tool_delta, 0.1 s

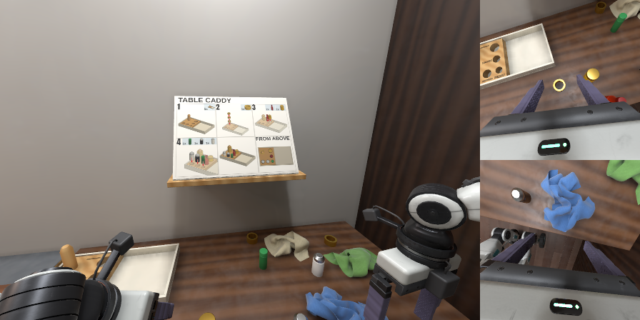R 313 399 252, 0 100 0, 97 0 25, 128. L -200 403 279, 1 82 57, 100 0 -1, 86. Base. Head -14 14. Camera 1356, 0 25 97, 100 0 0

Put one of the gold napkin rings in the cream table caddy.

L497500506500500500500
